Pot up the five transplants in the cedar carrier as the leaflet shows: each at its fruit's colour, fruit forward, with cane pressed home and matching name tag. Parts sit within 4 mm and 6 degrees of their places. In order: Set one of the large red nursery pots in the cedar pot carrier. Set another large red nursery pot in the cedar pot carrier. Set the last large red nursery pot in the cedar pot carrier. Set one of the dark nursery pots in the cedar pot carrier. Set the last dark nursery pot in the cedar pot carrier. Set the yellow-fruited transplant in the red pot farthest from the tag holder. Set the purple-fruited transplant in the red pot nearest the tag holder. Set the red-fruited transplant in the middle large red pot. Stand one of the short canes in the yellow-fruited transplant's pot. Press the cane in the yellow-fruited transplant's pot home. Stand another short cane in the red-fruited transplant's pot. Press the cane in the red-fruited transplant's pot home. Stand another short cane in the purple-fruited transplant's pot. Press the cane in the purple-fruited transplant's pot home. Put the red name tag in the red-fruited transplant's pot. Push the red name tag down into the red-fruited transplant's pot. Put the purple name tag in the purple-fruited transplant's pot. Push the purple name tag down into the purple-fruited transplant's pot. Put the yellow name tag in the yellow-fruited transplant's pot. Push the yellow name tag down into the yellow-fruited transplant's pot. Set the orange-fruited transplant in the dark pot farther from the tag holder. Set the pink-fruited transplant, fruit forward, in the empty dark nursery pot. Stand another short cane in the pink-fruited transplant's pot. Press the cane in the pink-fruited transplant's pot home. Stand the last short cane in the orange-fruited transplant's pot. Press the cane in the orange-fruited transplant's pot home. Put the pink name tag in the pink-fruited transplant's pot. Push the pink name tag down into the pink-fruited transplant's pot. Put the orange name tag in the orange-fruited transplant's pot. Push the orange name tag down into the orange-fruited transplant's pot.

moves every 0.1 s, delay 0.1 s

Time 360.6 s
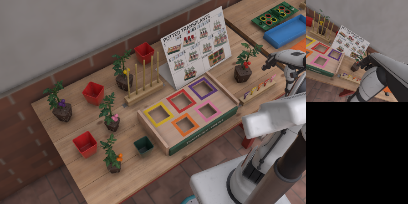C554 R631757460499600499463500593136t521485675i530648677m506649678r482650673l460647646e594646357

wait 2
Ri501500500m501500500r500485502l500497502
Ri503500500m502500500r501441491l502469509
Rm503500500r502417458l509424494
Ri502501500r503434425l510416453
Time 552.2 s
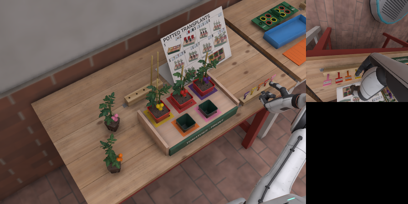C554 R643808487475521595455584470022t521536677i521596678m509562605r486557593l470556585e619701370

R504504503503498497500
hold
hold
hold
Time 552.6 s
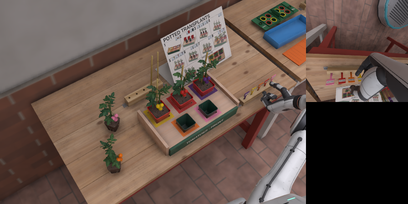C554 R645811489470518594461587471022t521536677i521596678m509562605r486557593l470556585e621707371

hold
hold
hold
R504503507
R508507516
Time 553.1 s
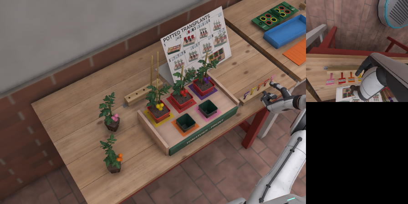C554 R645811489471518594461587471022t521536677i521596678m509562605r486557593l470556585e621706371

R510511522499500500500
R509510524
R502507521
R496503516
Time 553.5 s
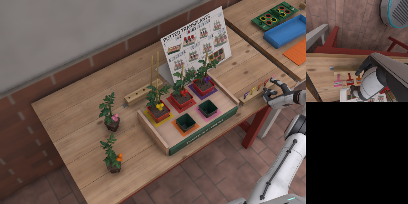C554 R649816499470519594461587470022t521536677i521596678m509562605r486557593l470556585e622721375

R494499512501501500500
R494498509
R495499505
hold
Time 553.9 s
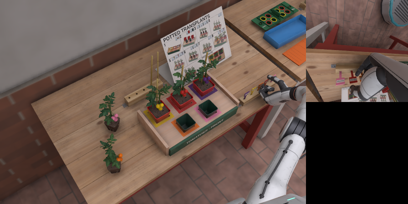C554 R647816504471519594461587470021t521536677i521596678m509562605r486557593l470556585e620727377

Ri500502500
Ri500503500
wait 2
Ri499504501
hold
Ri499504501
hold
Rt500502500i500501500
R501500499i500499500
R504501500t500503500i500497500
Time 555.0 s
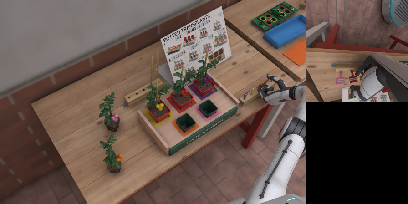C554 R646816505471519594461587470021t521536677i521596678m509562605r486557593l470556585e620728377

R505502501t500503499i500497499
R504501501t501506499i501494499m500500496r500501496l500500497
R503500501t501507499i501494499m500499495r500500496l501500496
R502500501t500506499m500500495r500500496
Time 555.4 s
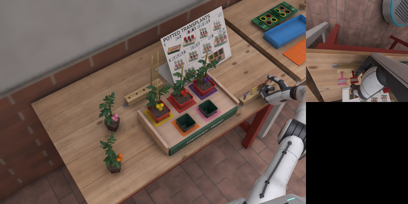C554 R648817506471519594461587470014t522541676i522591677m509562604r486557592l470556584e620731377

Rt500503500i500498500m500500495r500500496l501501496
R500499499i499500500m500500496r500500496
Ri500499499m500500496r499501496l500501497
Rt500505499i500498500m500501497l500501497
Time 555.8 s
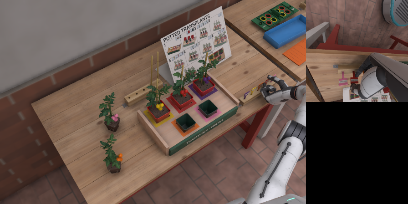C554 R648817506471519594461587471012t521542677i522589677m510562597r486557587l470557578e621733377

Ri501497499m500501497r500501497
Rt501506498i501496499m500501497r500501497l500501497
R500496500m500501497r500501497
R501493500t501507498i500495499m500501497r499502498l500501498
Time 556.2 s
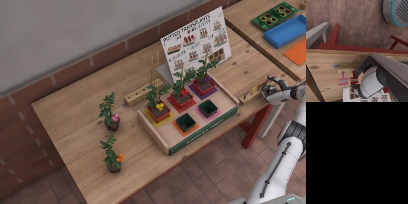C554 R648817506471518594461587471012t521543676i522589677m510563593r486558583l470558575e621733377

R501491500t500504499i500496499r499502498
R501491500t500503500
Rr500501500
Rt500504500
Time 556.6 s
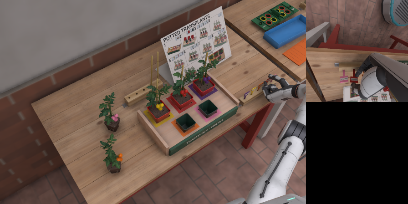C554 R649815507471519594461587471010t521544676i522588677m510564590r485560580l469559573e621732377

hold
R499498499t500504499i500496499
hold
hold
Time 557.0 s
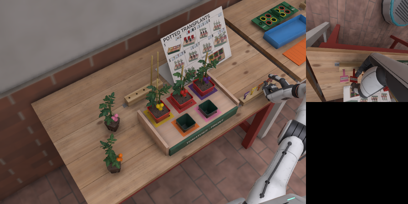C554 R649814507471519594461587471009t521545676i522588677m510564590r486560581l469559573e621732377

hold
R499502498t500501500i500499500m499500502r500500501l501499501
R498504498m499499504r500499503l501499503
R498506498t500501500i500498500m500499505r500499503l501499503
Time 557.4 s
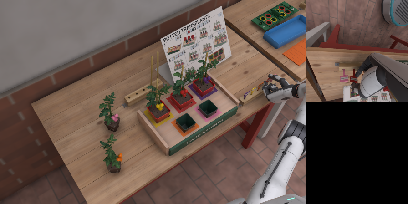C554 R649815507471519594461587471009t521545676i522588677m509564590r486560581l469559573e621732377

R498506498r500499503l501499503
Rt501503499
Rt502504499i500498500
Rt502505499r500500499l500501499
